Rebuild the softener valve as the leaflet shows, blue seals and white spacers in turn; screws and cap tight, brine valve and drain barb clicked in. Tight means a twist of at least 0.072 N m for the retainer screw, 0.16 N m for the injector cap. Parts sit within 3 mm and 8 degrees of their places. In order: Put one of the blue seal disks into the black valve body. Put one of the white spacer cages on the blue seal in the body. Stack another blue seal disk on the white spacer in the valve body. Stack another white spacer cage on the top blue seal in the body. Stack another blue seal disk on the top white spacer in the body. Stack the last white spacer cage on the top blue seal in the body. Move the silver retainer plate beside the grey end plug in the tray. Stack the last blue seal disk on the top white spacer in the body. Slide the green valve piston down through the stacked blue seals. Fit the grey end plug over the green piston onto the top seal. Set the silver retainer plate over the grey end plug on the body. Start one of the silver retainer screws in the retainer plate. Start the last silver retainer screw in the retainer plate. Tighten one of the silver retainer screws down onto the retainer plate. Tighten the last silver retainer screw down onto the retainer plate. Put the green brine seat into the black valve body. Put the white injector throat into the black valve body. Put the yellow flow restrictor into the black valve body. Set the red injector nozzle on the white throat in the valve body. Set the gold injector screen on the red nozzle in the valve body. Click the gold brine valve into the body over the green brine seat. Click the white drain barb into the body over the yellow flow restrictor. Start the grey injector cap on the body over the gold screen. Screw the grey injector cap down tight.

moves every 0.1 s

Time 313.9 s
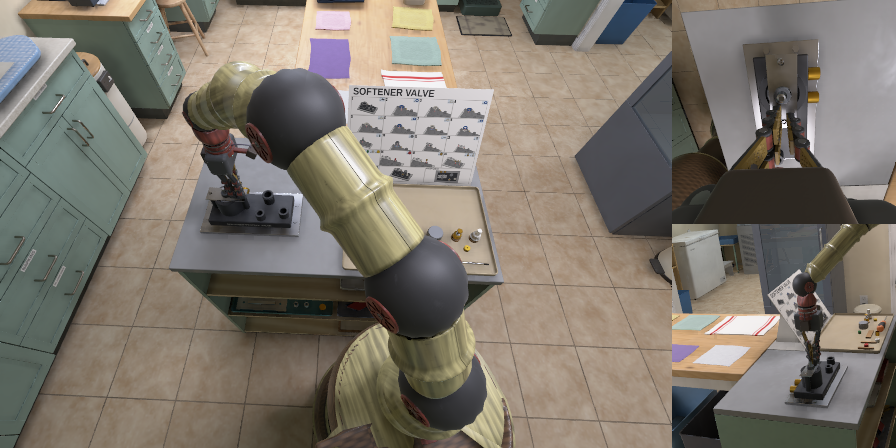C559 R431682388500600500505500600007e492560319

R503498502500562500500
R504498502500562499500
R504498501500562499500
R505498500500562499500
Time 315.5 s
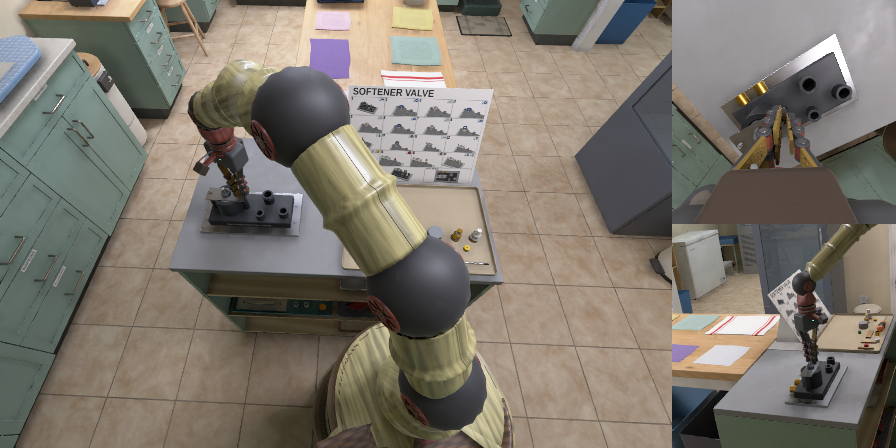C559 R434682389500600500586500449007e493560320

hold
R501498499500500500510
R501497499500500500508
hold
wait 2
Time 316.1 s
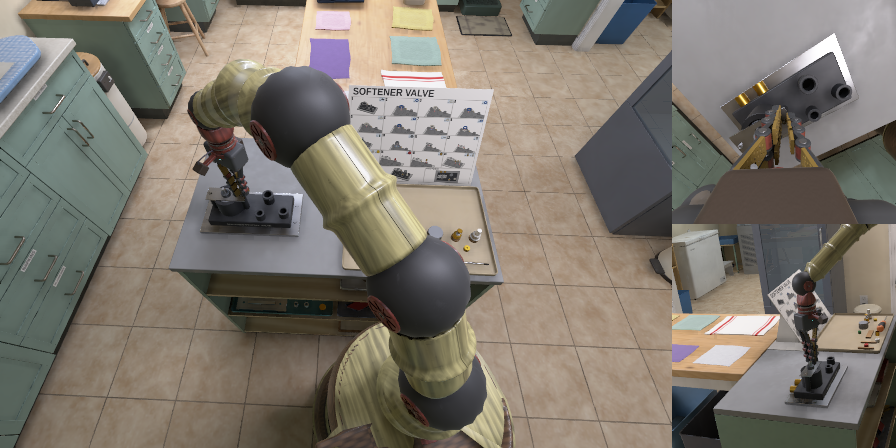C559 R434682389500600500586500449011e493560320

hold
hold
hold
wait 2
R502488499
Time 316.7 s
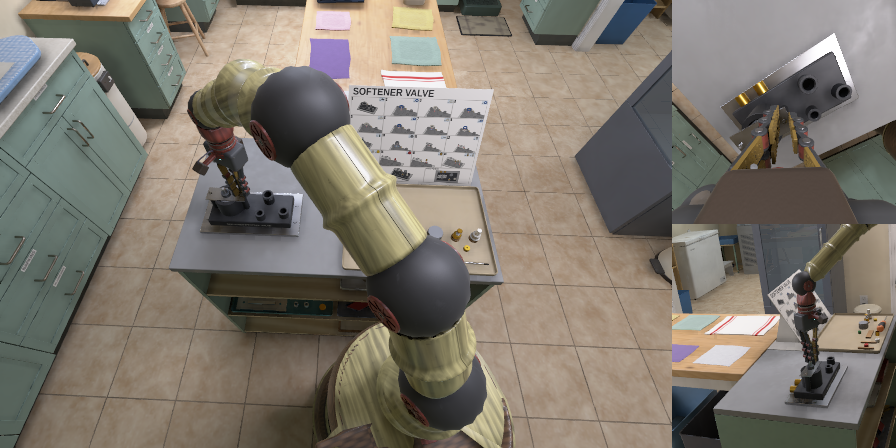C559 R434682389500600500586500449015e493560320

R501479499500496500500
R499474500500479500500
R497479499500461500500
R494483499500450500500
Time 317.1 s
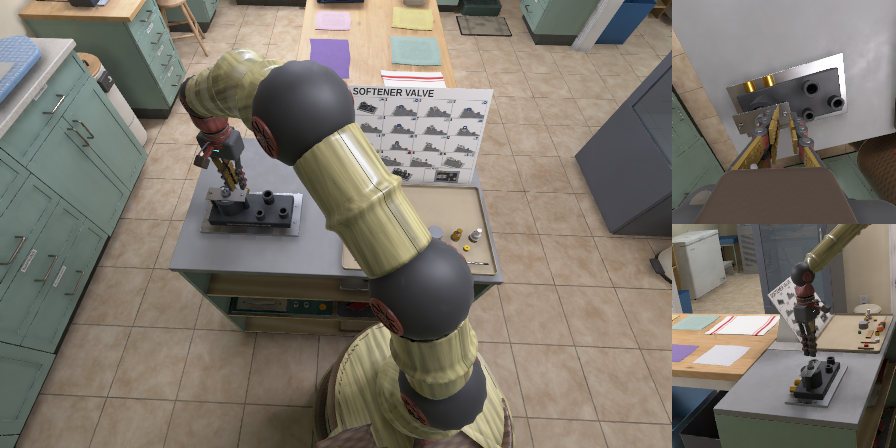C559 R432673389500600500598500482015e494557318

R493486498500447500500
R492489498500446500500
R492491499500446500500
R492492499500446500500
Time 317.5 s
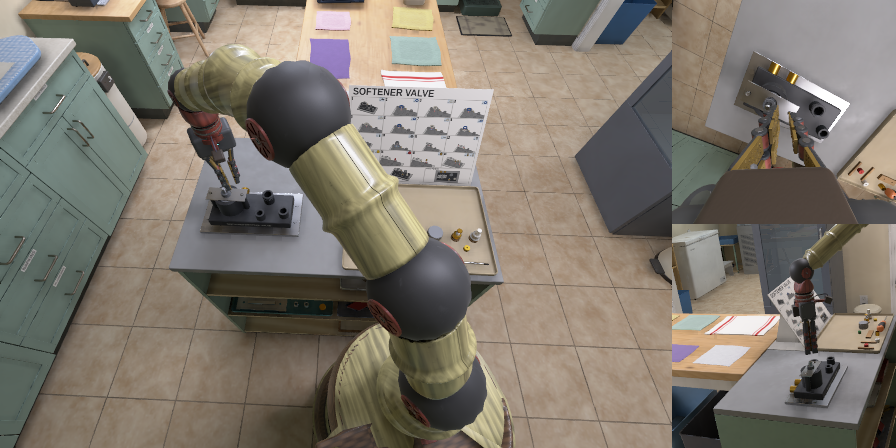C559 R429669389500600500584499554015e493557317

R492494498499446500500
R491495498499445501500
R490495498500445501500
R491495498500446501500
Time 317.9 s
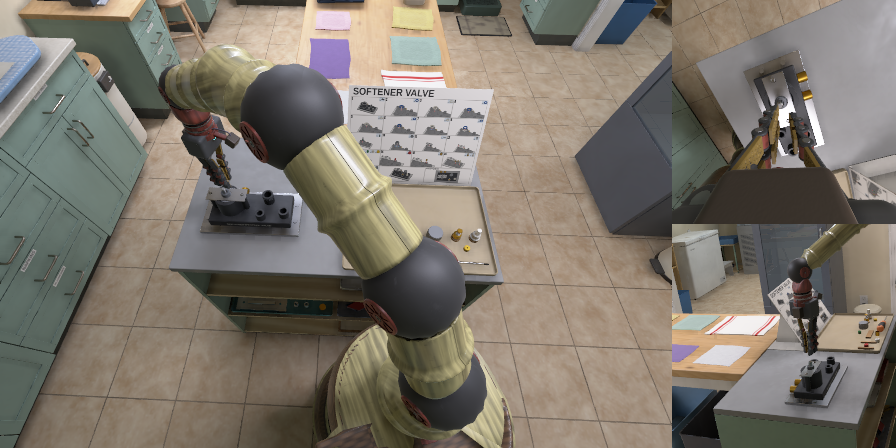C559 R425668388500600500533500594015e491558317

R491497498500446500500
R491498499500446500500
R491499499500446500500
R491499498500446501500
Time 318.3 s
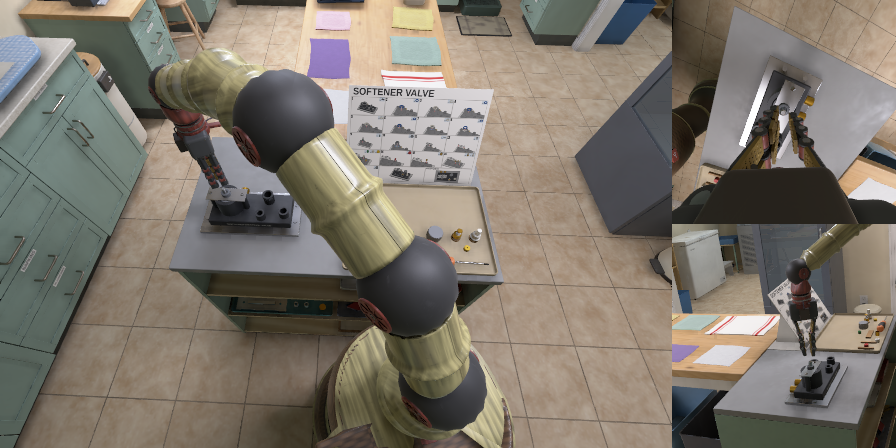C559 R420668388501600500451500587015e488559318

R491500498500446501500
R490500498500446501500
R489501498500446500500
R488503498500445500500
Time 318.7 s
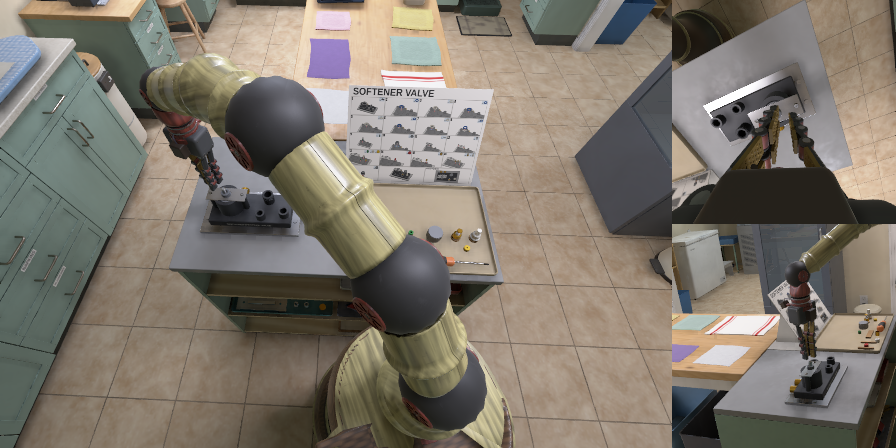C559 R416669388501600500405501530015e486562318

R488506498500447501500
R490512498500457501500
R491517498500470501500
R495519499500484500500
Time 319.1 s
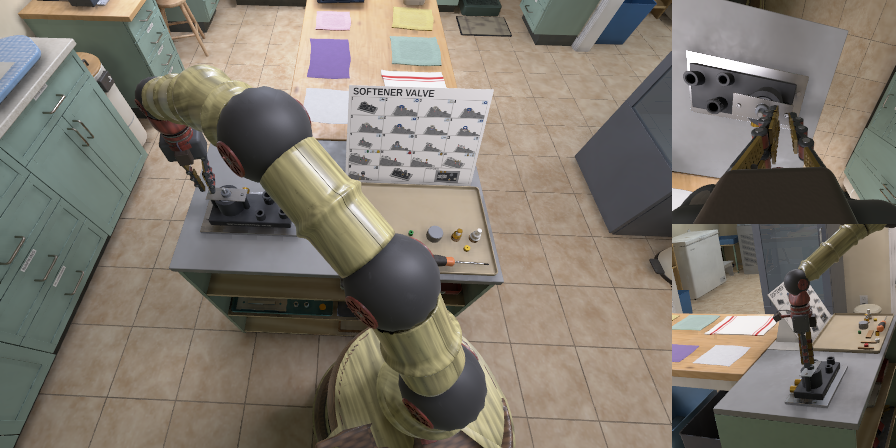C559 R411675387500600500403500477015e482566319

R499516499
R502509499
hold
hold
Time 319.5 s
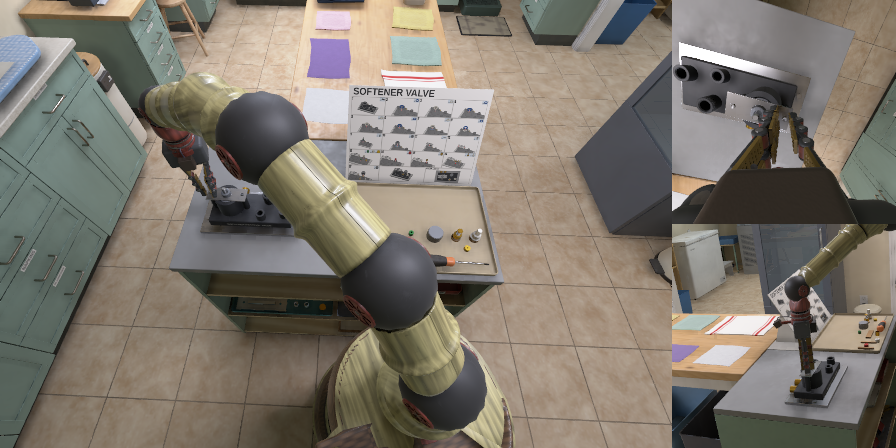C559 R411678387501600500403500475015e481568320

hold
hold
hold
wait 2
R501501499
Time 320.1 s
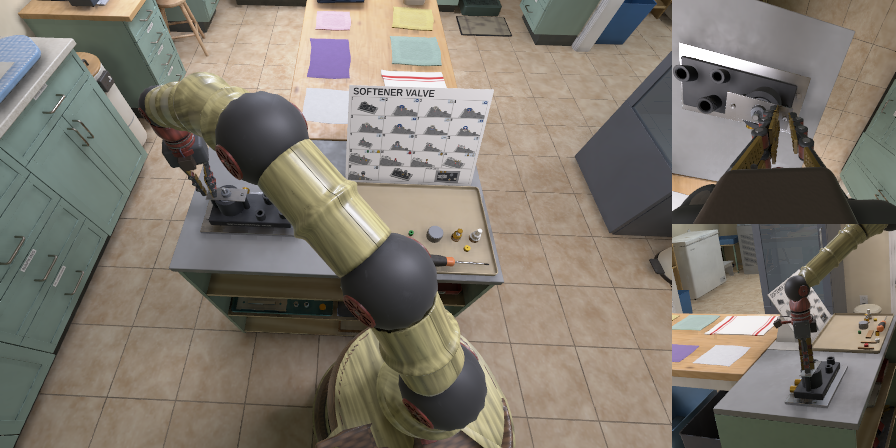C559 R411678387500600500403500475015e481568320

R501504499
R501506499
R501504500
hold
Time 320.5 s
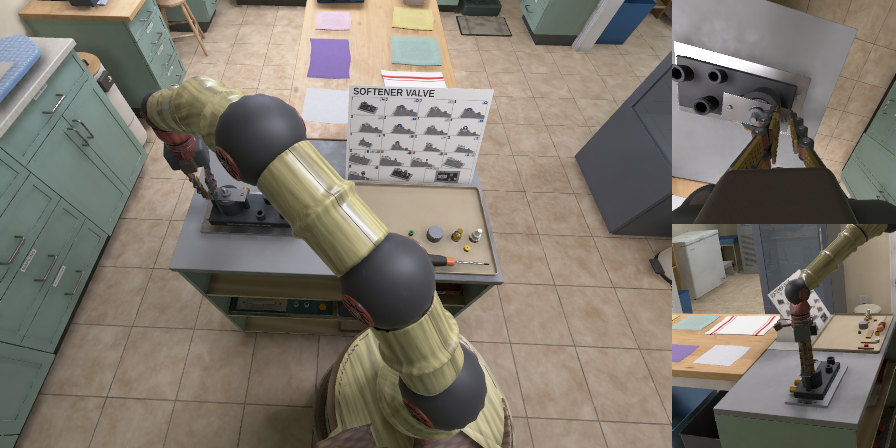C559 R411681387501600500403500475015e480569321

hold
hold
R501498499500500501492
hold
hold
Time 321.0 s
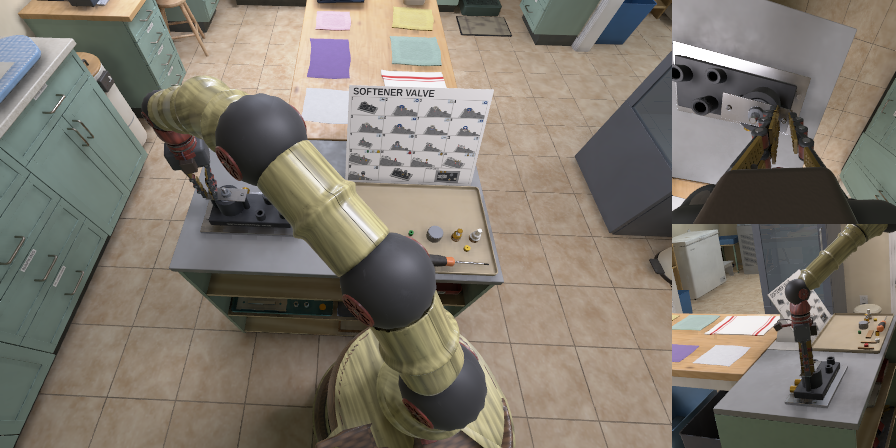C559 R410681387500600500403500475015e480569321

hold
R502498499
hold
hold
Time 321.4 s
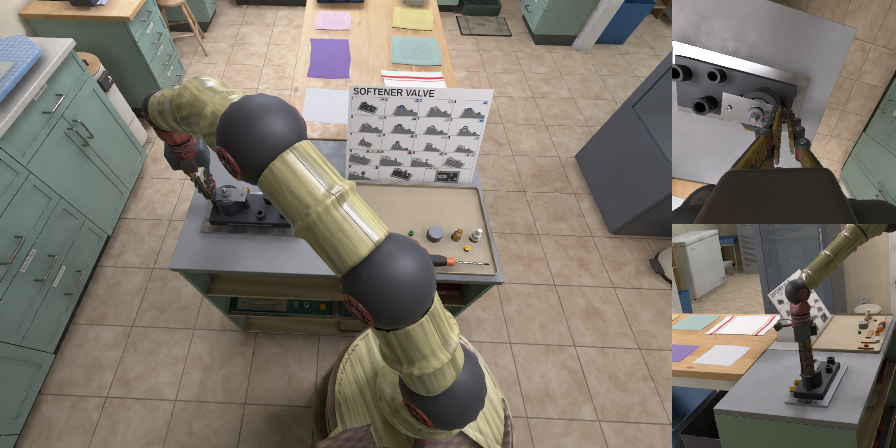C559 R411681387500600500403500475008e481569321

hold
hold
hold
R500498499500523500500
R499498498500546499500
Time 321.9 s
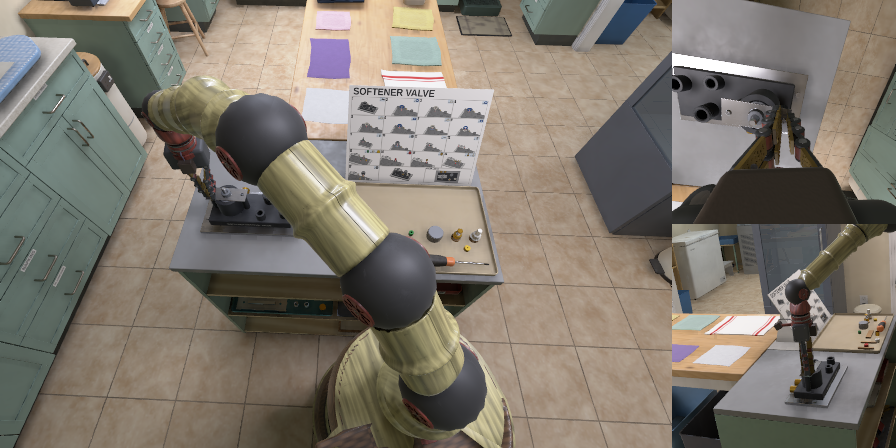C559 R410681387500600500400500494008e480569321

R498498499500560499500
R498498500500561500500
R498498500501561500500
R498498501501561500500
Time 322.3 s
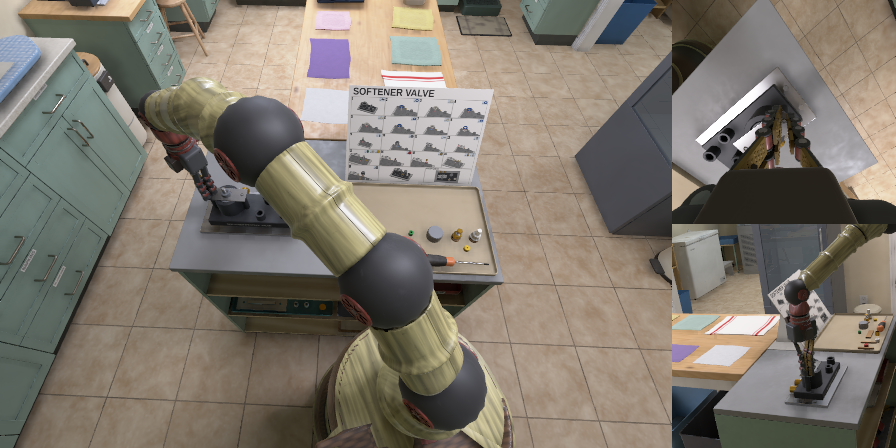C559 R409681388501600500429500571008e479570321

R499498502500561500500
R499498502500561501500
R500498503500561501500
R500498503501561500500
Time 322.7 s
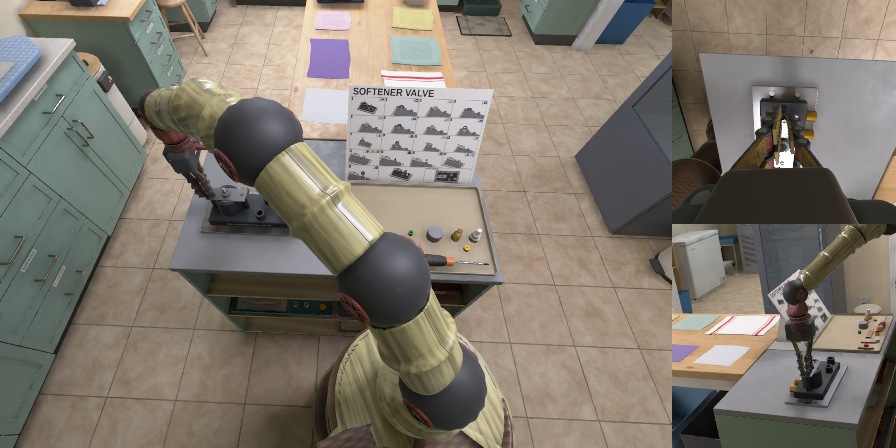C559 R408681389500600500506500600008e479571322

R501498503501561500500
R501498503501560500500
R502499503501560501500
R503499503501561501500
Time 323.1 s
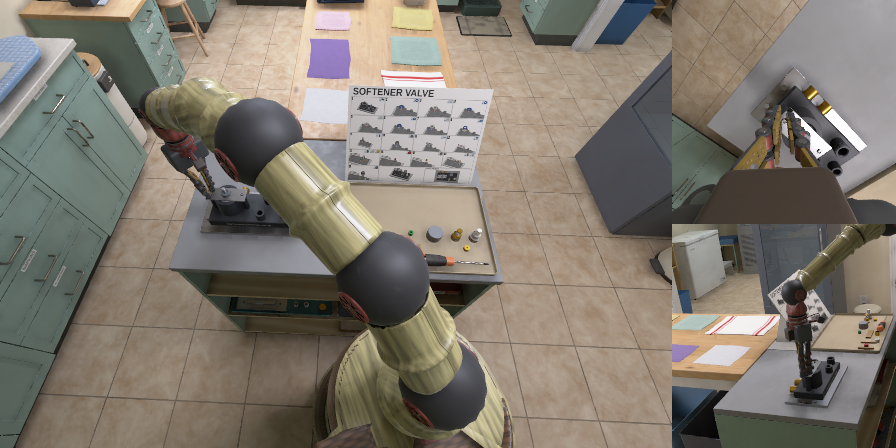C559 R409681390501600500578500562008e478572323

R503499502501561501500
R504499502501561500500
R504499501501561500500
R504499501501561500500
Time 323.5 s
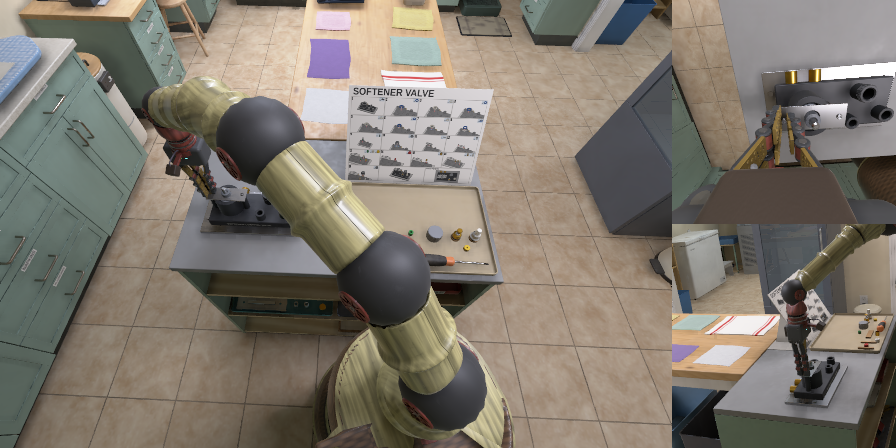C559 R410681391501600500600499493008e479572323

R504499500501561501500
R504499499501561500500
R504499499501561500500
R504499498501561500500
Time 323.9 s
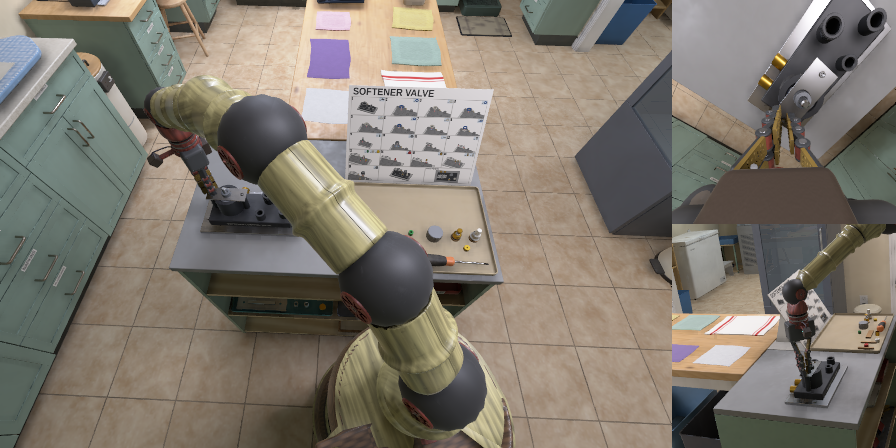C559 R411681390500600500552499415008e480571323

R503499497501561500500
R503499497501561500500
R502499497501561500500
R502499497500557500500
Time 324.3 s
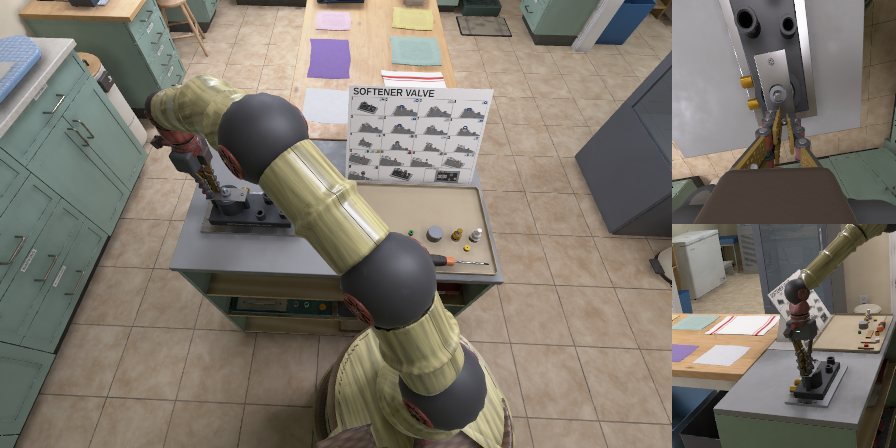C559 R411681389500600500470500404008e481569322

R502499498500537500500
hold
hold
R502499499500500499500
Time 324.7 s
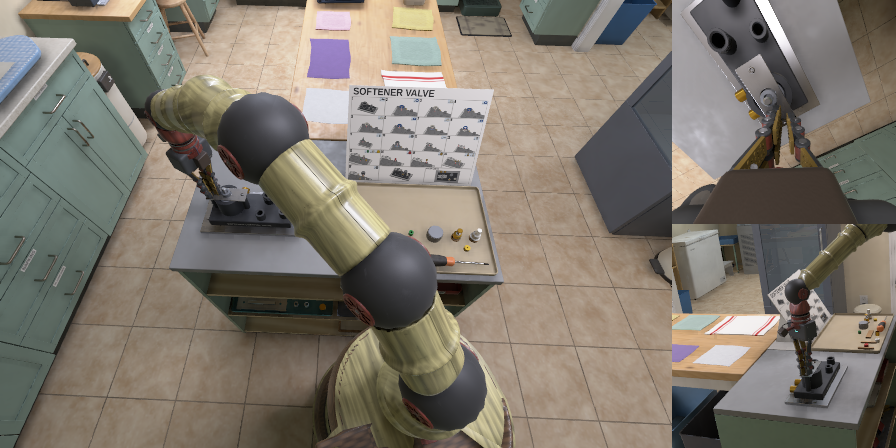C559 R411681388500600500450500414008e481569321

hold
hold
hold
R503499500501500500507
R503498500
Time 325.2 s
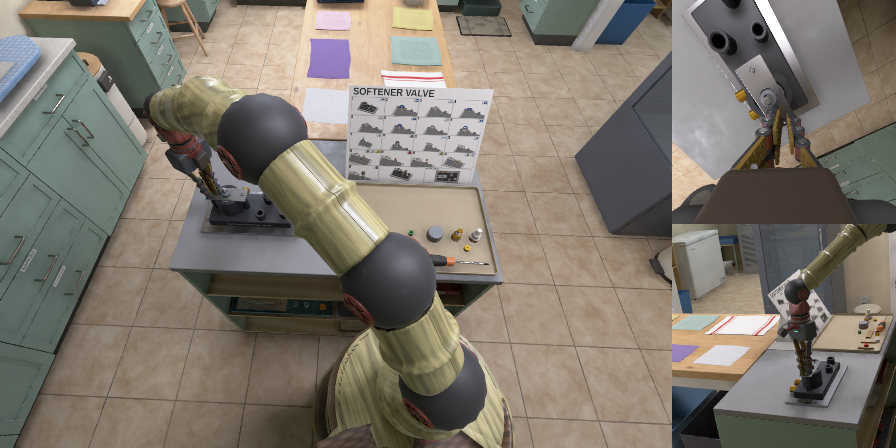C559 R411681388500600500449500414008e481569321

hold
hold
hold
R502498499
